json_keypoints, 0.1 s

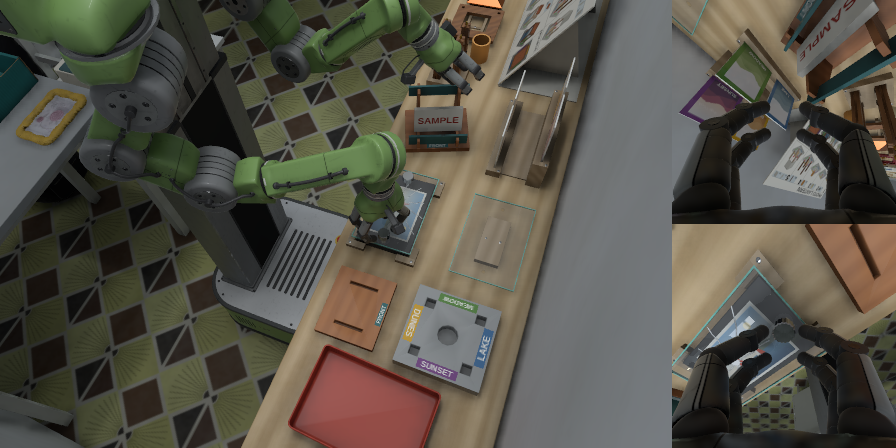R 378 -76 52, -4 3 -100, -66 -75 0, 32, tips 19 -24 147, 18 24 147, -18 24 147, -18 -23 147. L 453 246 191, 50 29 -82, -75 61 -24, 32, tips 18 24 147, 18 -24 147, -18 -24 147, -18 24 147. Base. Camera 596 -561 986, -28 42 -86, 92 39 -11
{"right": {"points": [382.5, -79.5, 171.5, 395.1, -56.2, 51.6, 361.1, -95.4, 51.7], "thumb": [19.0, -23.7, 146.6], "index": [18.4, 24.3, 146.8], "middle": [-18.4, 23.6, 146.7], "ring": [-18.4, -23.4, 146.9]}, "left": {"points": [393.8, 211.3, 289.4, 433.9, 261.6, 184.9, 472.8, 230.0, 197.3], "thumb": [18.4, 24.0, 146.8], "index": [18.4, -23.5, 146.5], "middle": [-18.4, -23.6, 146.5], "ring": [-18.4, 23.8, 146.5]}, "base": [0.0, 0.0, 0.000]}

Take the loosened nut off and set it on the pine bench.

{"right": {"points": [388.6, -77.4, 170.9, 411.2, -62.7, 51.2, 362.0, -79.2, 51.1], "thumb": [19.0, -23.5, 146.5], "index": [18.4, 24.6, 146.8], "middle": [-18.4, 23.6, 146.9], "ring": [-18.4, -23.2, 146.9]}, "left": {"points": [393.9, 211.4, 289.3, 434.1, 261.6, 184.8, 472.9, 230.1, 197.2], "index": [18.4, -23.9, 146.6], "middle": [-18.4, -23.9, 146.6], "ring": [-18.4, 24.1, 146.6]}}
